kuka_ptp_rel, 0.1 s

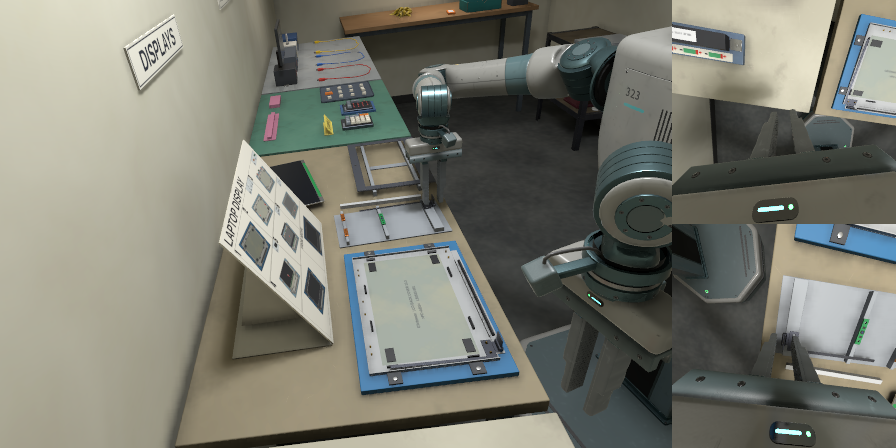R joints 59 66 -58 137 83 -101 -12, 411 -325 37, 0 0 -100, 98 -18 0, 27. L joints 124 56 -118 106 -72 86 -131, 563 367 189, 0 -1 -100, 8 -100 1, 22. Torso joints 631. Base. Camera 875 619 660, -17 -82 -55, -96 27 -11

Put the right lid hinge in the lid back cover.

R: GRIP(0.0)
